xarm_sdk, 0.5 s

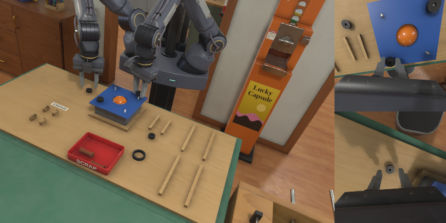R 438 -258 52, 0 0 -100, -24 97 0, 43. L 481 -39 104, 0 0 -100, -45 -89 0, 25. Base. Camera 1283 116 634, -81 -3 -59, -17 97 18
right.set_servo_cartesian([437.7, -258.1, 51.6, 179.8, 0.0, -166.1])
right.set_gripper_position(330)
left.set_servo_cartesian([480.6, -39.0, 103.9, 179.8, 0.1, -26.5])
left.set_gripper_position(190)
base.move(0.0, 0.0, 0.0)

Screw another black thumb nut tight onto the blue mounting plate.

right.set_servo_cartesian([437.6, -258.0, 51.5, 179.8, 0.0, -166.1])
left.set_servo_cartesian([480.5, -39.0, 97.4, 180.0, 0.3, -36.6])
left.set_gripper_position(11)
